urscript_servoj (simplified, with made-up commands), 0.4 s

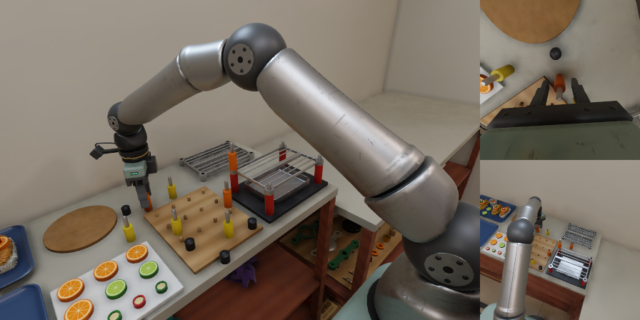R joints -13 48 9 71 -7 61 -38, 650 198 39, 0 1 -100, 87 -49 0, 44. Torso joints 485. Base. Camera 0 391 471, 69 -55 -47, -65 -76 -5
servoj([-0.2239, 0.8402, 0.1539, 1.2362, -0.1238, 1.0720, -0.6692])
rq_move(152)
set_torso([0.485])
set_base([0.000, 0.000, 0.0000])

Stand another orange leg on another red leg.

servoj([-0.2272, 0.8401, 0.1509, 1.2367, -0.1278, 1.0713, -0.6658])
rq_move(255)
